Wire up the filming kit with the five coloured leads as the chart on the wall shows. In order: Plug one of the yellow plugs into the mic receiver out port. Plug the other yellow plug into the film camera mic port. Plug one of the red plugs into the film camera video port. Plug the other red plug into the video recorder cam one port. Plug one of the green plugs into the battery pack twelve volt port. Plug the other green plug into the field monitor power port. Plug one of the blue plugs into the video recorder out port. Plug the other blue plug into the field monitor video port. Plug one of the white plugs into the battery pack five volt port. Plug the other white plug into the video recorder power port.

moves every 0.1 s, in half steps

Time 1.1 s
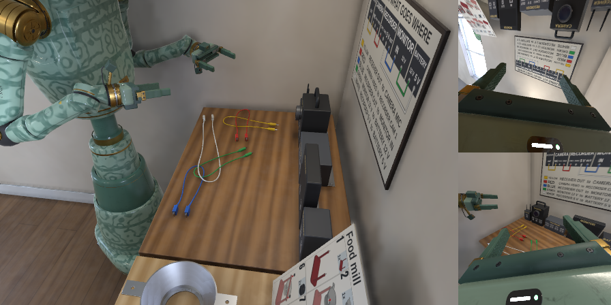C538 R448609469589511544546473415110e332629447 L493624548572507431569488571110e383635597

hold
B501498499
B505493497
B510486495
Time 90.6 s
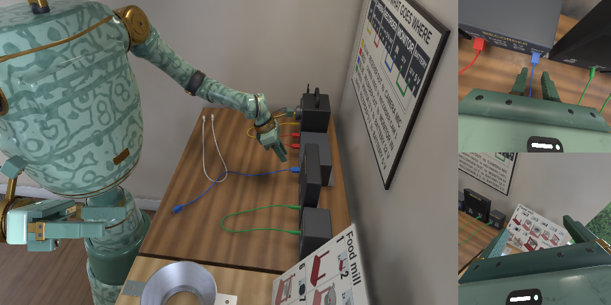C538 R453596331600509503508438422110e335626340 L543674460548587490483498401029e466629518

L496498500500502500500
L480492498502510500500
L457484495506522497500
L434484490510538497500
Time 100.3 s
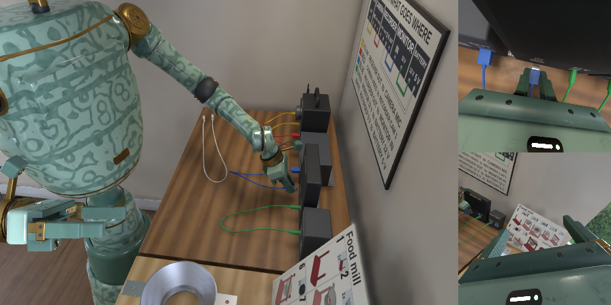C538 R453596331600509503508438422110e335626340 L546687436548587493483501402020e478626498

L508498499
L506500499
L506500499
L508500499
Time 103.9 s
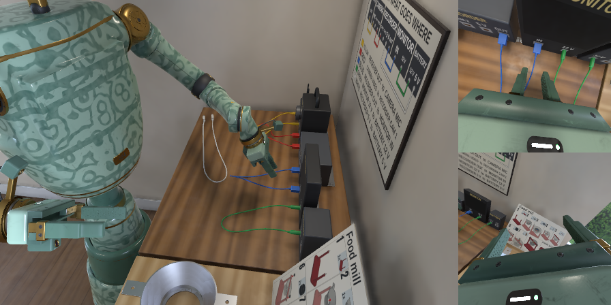C538 R453596331600509503508438422110e335626340 L529669439549587493483501401029e474627508

L413468517
L411466515
L417468514502500500500
L427474515e476510515
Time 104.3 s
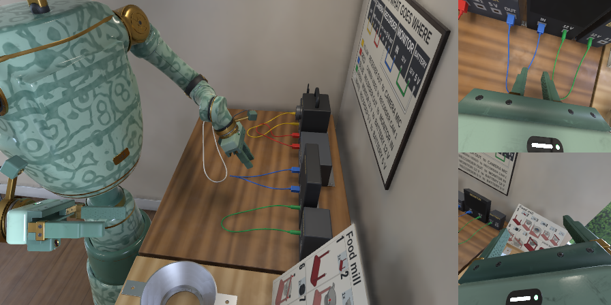C538 R453596331600509503508438422110e335626340 L510662442549587493483501401029e467631514

L445480511
L465486506
L480494502
hold
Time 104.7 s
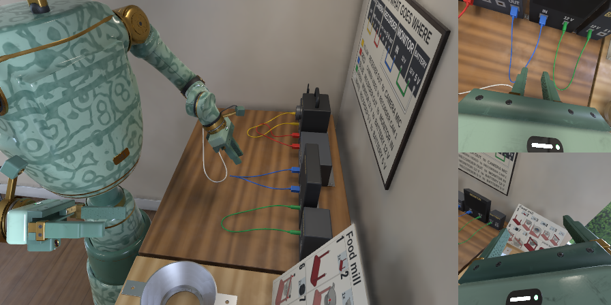C538 R453596331600509503508438422110e335626340 L504660443549587493483501401029e464632515

hold
hold
R500500500
R500510500e500510498 L500510500e474532487
R500528500e500524498 L500528500e440572469
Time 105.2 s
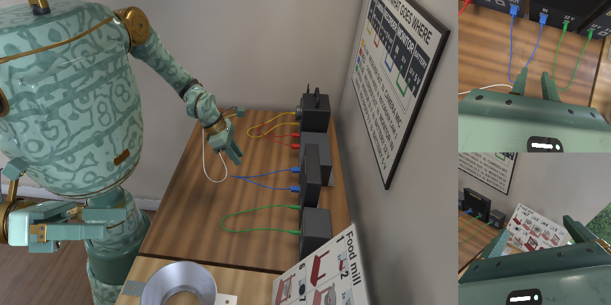C538 R453598331600509503508438422110e335627340 L504662443548587493483501401029e462635514

R500540500e500536498 L498542502e420594453
R500540500e500542498 L498542502e408596439
R500532500e502534498 L498532502e402582423
R498516500e500520500 L498518502e401554414
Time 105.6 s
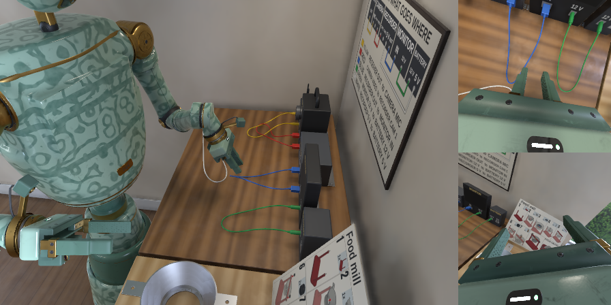C538 R453606331600509503508438422110e335635340 L504670443548587493483501401029e443654501

Le432524436
L498498502
hold
L502500502500500500500
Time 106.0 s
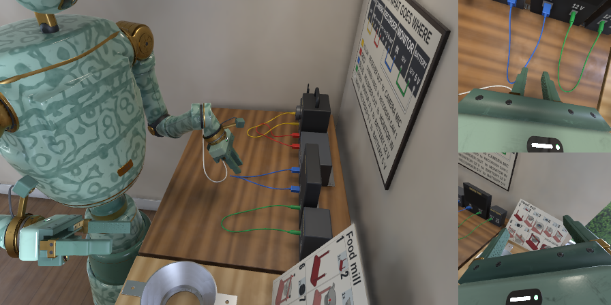C538 R453605332600509503508438422110e335636340 L504670443549587493483501401029e434657493

hold
L505498509498492500500
L513498527494480501500
L519504554490464501500
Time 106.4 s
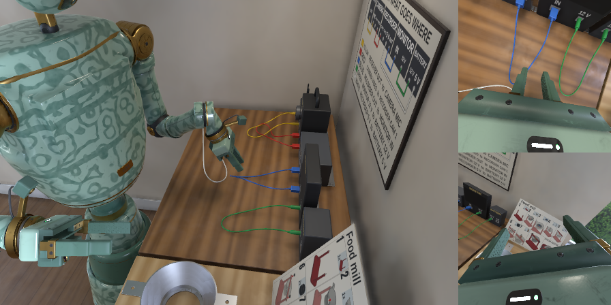C538 R453606331600509503508438422110e335636340 L506670447549587495493498400029e433657493

L520510584486450500497
L513514609484442498500
L505514622485440496500e455496544
L496514629487442494500
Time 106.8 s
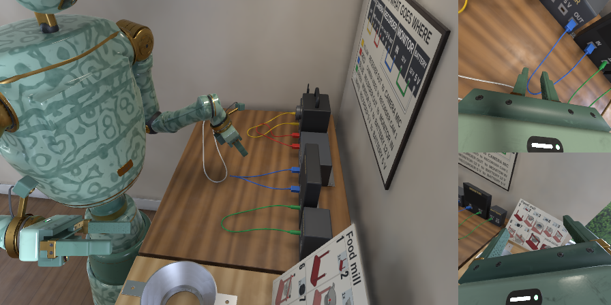C538 R453606331600509503508438422110e335636340 L508673471550587506535486408026e425657498

L490512630487444492500
L482512629489446491500
L476512630489448491500e438484540
L471510624491450489500e440480538
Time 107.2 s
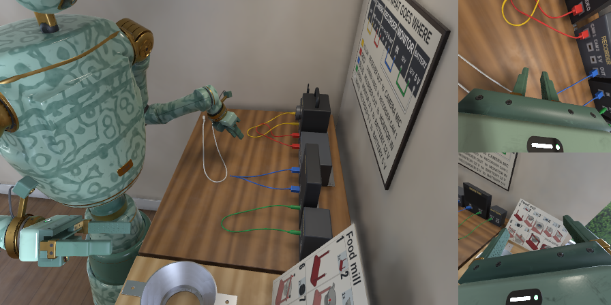C538 R453606331600509503508438422110e335636340 L504676499550585517567474430026e413654507

L467510625493450489500e439478530
L461510624493452489500e440476519
L455510624495452489500e439476514
L450510621496452486500e444478507
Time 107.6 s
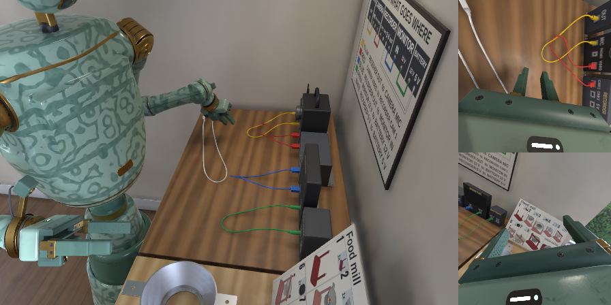C538 R453606331600509503508438422110e335635340 L496678526549582531585465461026e400649512

L446512617496452486500e450480500
L442512616498452486500e455480493
L438514615498452486500e460482489
L436518603499454488500e470488482
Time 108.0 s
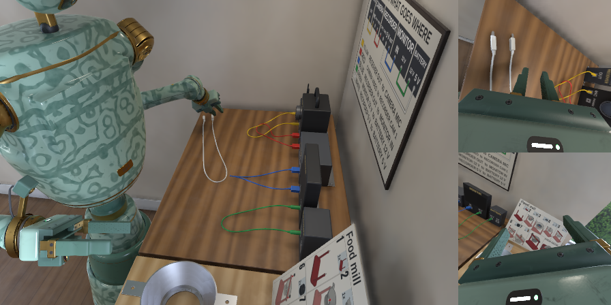C538 R453606331600509503508438422110e335636340 L483681551543578545589455493026e390645512

L438522588501458488500e477494477
L451524560503470492500e484496482
L470522532501486496500
L486514514500494500500
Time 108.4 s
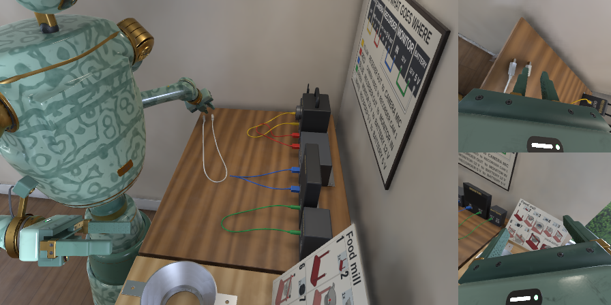C538 R453606331600509503508438422110e335636340 L474685563538576553586450509026e385643509

L493508505
L498504500
hold
hold
L500500500
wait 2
